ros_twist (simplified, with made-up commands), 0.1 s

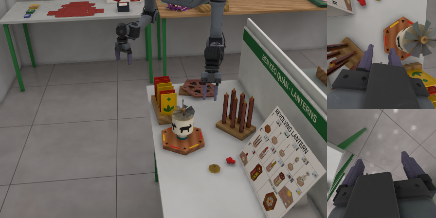R 260 -293 132, 0 0 -100, 0 -100 0, 94. L 464 486 226, 36 20 -91, 50 -87 0, 40. Base. Camera 1708 1228 1080, -65 -54 -54, -63 78 -2

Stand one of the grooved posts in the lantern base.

right_twist: {linear: {x: 0.000, y: 0.000, z: 0.000}, angular: {x: 0.00, y: 0.00, z: 0.00}}
right_gripper: {position: 0.094}
left_twist: {linear: {x: -0.079, y: 0.086, z: -0.014}, angular: {x: -0.08, y: 0.13, z: 0.24}}
left_gripper: {position: 0.040}
cmd_vel: {linear: {x: 0.000, y: 0.000}, angular: {z: 0.00}}
